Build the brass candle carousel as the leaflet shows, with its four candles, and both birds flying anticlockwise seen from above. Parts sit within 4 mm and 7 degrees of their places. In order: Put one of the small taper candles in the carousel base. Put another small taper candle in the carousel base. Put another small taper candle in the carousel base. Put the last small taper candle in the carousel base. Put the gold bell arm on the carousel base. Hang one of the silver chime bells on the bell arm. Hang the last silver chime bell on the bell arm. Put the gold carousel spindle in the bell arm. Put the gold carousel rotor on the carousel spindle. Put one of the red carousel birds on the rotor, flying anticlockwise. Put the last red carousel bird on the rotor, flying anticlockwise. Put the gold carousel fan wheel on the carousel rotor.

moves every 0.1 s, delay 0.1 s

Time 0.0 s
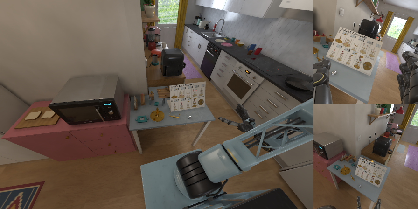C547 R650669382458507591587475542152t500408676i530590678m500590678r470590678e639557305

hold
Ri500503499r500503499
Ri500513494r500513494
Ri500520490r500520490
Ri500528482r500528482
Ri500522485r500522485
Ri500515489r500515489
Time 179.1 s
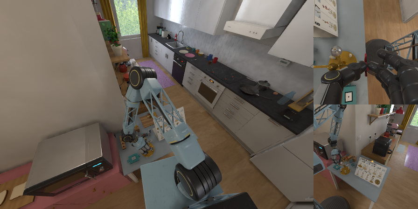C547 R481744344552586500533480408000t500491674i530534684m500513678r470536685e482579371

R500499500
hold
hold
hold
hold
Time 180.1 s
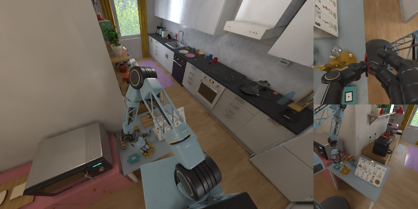C547 R481743344552586500533480408000t500492674i530534684m500514679r470536685e483578370

R499494500
hold
hold
hold
R500501501498500499500
R500502503496500498500
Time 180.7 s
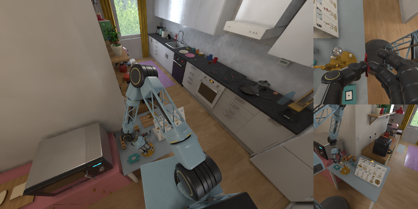C547 R481741345552586500533480408000t500492674i530534684m500514679r470536685e484576370

R501503504496500498500
R501504503
R501505500
R500506499
R500506500
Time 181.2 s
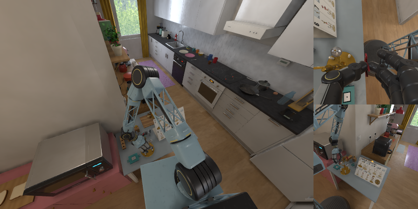C547 R481742346554584497532476409000t500492674i530534684m500514679r470536685e485579372

R500505500
R500505500
R500505500
R500505500
R501505500
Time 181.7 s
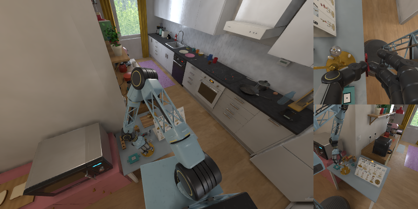C547 R481745346554584497532476409000t500492674i530534684m500514679r470536685e484582373

R500499500
hold
hold
hold
hold
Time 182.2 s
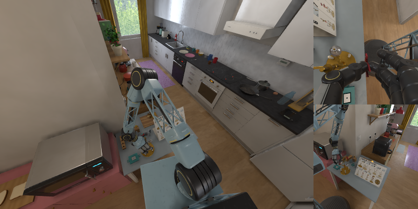C547 R481745345554584497532476409000t500493673i530534684m500515679r470536685e484582373

hold
hold
R501496500
R501492500
R500489500
R500490500
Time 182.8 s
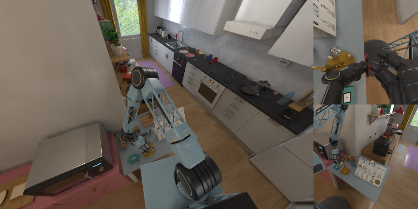C547 R481743345554584497532476409000t500493673i530534684m500515679r470536685e484581373

R500494500500500499500
hold
hold
hold
hold
R502500500501501500500
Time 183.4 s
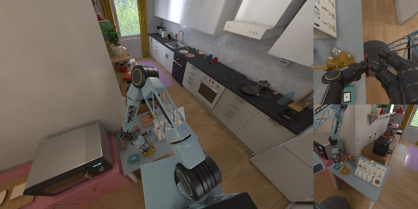C547 R481741345554584497532476409000t500493673i530534684m500515679r470536685e485578372

R504500499503502500500
R503502499
R501504499
R500505500
R500505500
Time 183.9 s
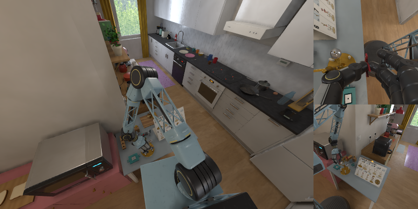C547 R482742345554584498531478407000t500493673i530534684m500515679r470536685e484579371

R501505500
R501505500
R500505500
R500505500
R500504500
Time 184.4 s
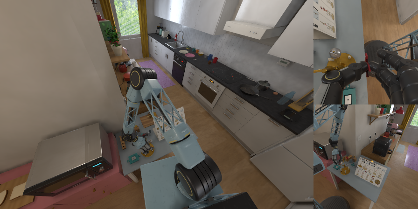C547 R482745345554584498531478407000t500493673i530534684m500515679r470536685e483581372

R500504500
R500503500
hold
R500500500
hold
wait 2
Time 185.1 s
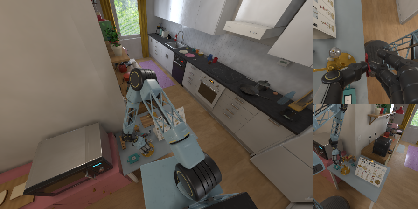C547 R482746345554584498531478407000t500493673i530534684m500515679r470536685e482582372

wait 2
R501498501500500502500
R501496501500500503500
R501495501499499504500
R500495501499499504500
R500495501499500504500
R500495501499500503500
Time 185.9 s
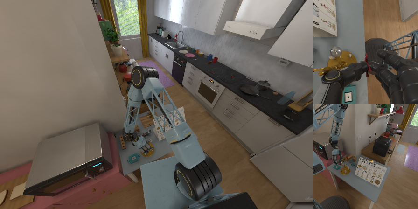C547 R482745345550586498533479408000t500493673i530534684m500515679r470536685e485579372

hold
R500498500500500501500
hold
R500500500
hold
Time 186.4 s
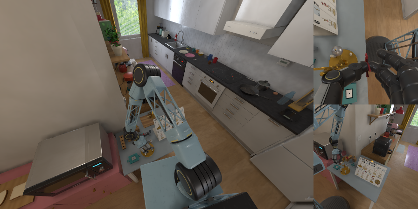C547 R482743346548588497533479408000t500493673i530534684m500515679r470536685e488576372

R500500501499499499500
R500500501497498498500
R500501501497497498500
R500504501
R500505500
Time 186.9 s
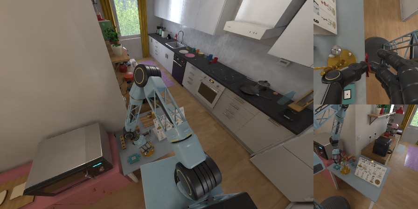C547 R482743346549587496535476409000t500493673i530534684m500515679r470536685e488578373

R500506499
R500506500
R501506500
R500505500
R500505500
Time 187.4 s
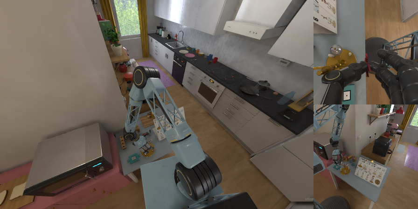C547 R481746346550587496535476410000t500493673i530534684m500515679r470536685e487581374

R500504500
hold
hold
hold
Rt500502499i500504500m500495498r500504500
Rt500501500i500499500m500499500r500499500
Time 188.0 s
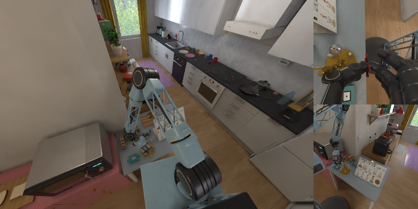C547 R481748346550587496535476410000t500493673i530534684m500515679r470536685e486582374

Rt500499500i500501500m500501500r500501500
Rt500499500
Rt500498500i500501500m500501500r500501500
Ri500502500r500502500
Rt500494500i500504499m500504499r500504499
Rt500487501i500499497m500506499r500497497
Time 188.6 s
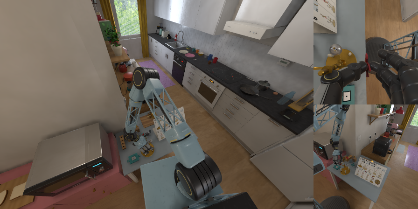C547 R481748346550587496535476410003t500491674i530536684m500517680r470538685e486582374

Rt500486502i500495496r500491495
Rt500489502i500491497r500488496
Ri500492497m500501499r500490496
Ri500493498r500493498
Rt500498501i500494499
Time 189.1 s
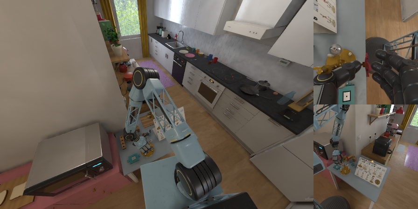C547 R481748346550587496535476410022t500477676i530528679m500523678r470526679e486582374

Rt500498500
R500496500t500499500i500497500r500498500
R500490500
R500481500
R501473500
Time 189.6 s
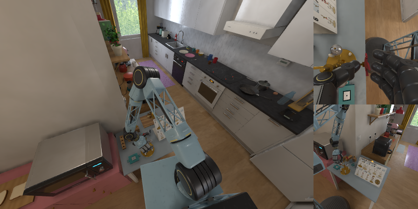C547 R481745346550587496535476410024t500476676i530523678m500523678r470523678e487581374

R503466507500498500500
R506463519501495499500
R509469528501494499500
R510481533501494499500
R508492527
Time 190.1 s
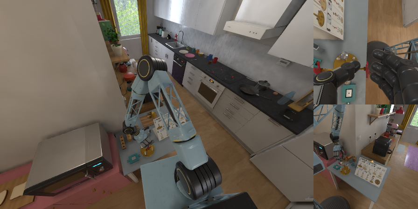C547 R484730354550587500541477412024t500476676i530523678m500523678r470522678e495566370

R504498514500498499500
hold
hold
hold
Rt500499500i500501500r500501500
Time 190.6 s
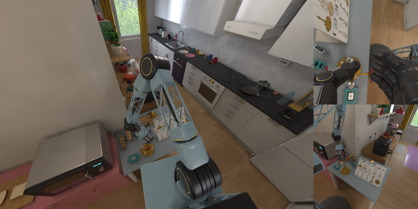C547 R485728359550586502543477413024t500476676i530523678m500523678r470522678e498564371

Rt500490504i500514504m500510504r500515504
R500499500t500468507i500547505m500531506r500543505
Rt500447504i500577493m500553503r500572495
Rt500442497i500582477m500555497r500576483
Rt500460494i500558475m500540494r500553481
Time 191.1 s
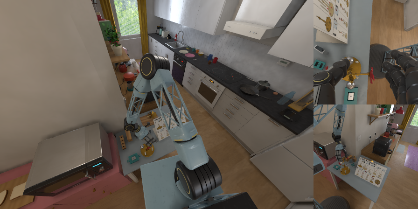C547 R485728359551586502543477413097t500441683i530580681m500561684r470576682e498564371

Rr500527486
Rt500488496i500512491r500516489
Rr500512490
Rt500498499m500499500
R500496505500499500500t500504500m500495500
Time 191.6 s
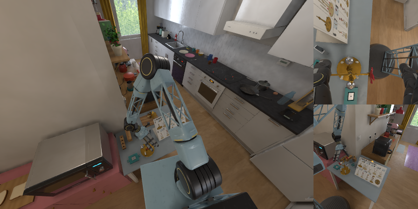C547 R485728359551586502543477413152t500407676i530624658m500590678r470621660e498564371

R500493511501498500500t500508500m500492500
R500492522501497500500t500510499m500490499
R500494531501496500500t500510499m500490499
R499496543501494500500t500509499m500490499
R499498550502492500500t500507500m500490500
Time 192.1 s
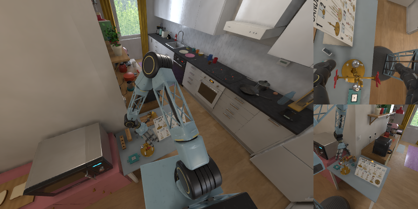C547 R485725369550586505548477415133t500420676i530624657m500576678r470624657e501562371

R499499556503490500500t500506500m500489500
R499500558503489500500t500506500m500489500
R499500559503488500500t500507499m500489500
R499500558504488500500t500508499m500489500
R499500558504488500500t500508499m500488500
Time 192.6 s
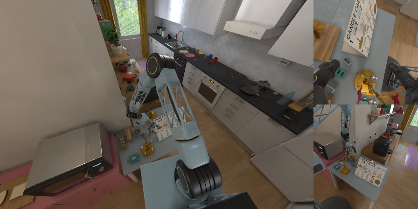C547 R484725398549586517562480424107t500430676i530624657m500560678r470624657e505565374

R499500558504487500500t500508500m500488500
R499500559504486501500t500509500m500488500
R499500558504486501500t500509500m500488500
R499500558504486501500t500510500m500488500
R499500558504485501500t500510500m500488500
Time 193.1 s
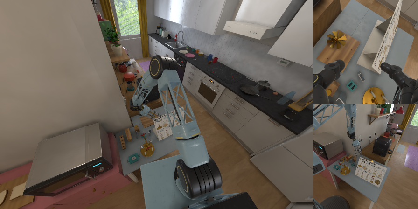C547 R484725428543585531577483439078t500441676i530624657m500543678r470624657e509569377

R499500559504485501500t500510500m500489500
R500499558504485502500t500510500m500495500
R500500558504486502500t500511500m500496500
R500502557504486502500t500512500
R499514553504485502500t500512500m500498500
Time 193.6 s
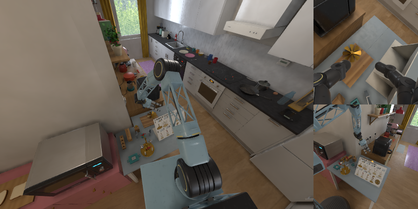C547 R483725457533583545590487459053t500455676i530624657m500531678r470624657e514574382

R499528546504485502500t500507500m500499500
R500543535504486502500t500502500i500499500m500494499r500499501
R500551525503486503500t500501500i500500499m500499500r500501500
R500557515503487503500t500504500i500501499e504544515
R501558510503487503500t500503499i500501499m500498499r500499501e506547515
